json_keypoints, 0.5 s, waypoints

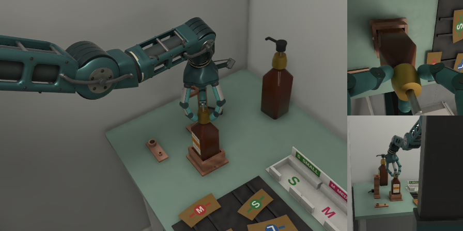R 601 155 192, -11 -25 -96, -38 -89 27, 36, tips 0 -26 152, 23 13 153, -22 13 153. Base. Camera 333 -522 872, 19 71 -68, 93 -36 -11
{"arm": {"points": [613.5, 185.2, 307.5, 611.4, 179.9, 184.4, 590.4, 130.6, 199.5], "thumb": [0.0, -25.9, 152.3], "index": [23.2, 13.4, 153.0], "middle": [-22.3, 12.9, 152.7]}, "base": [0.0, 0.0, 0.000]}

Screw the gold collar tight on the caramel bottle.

{"arm": {"points": [628.5, 172.2, 305.6, 616.1, 163.9, 185.2, 587.4, 144.1, 194.9], "thumb": [0.0, -2.5, 141.0], "index": [-6.5, -4.0, 134.7], "middle": [6.3, -3.5, 134.3]}}
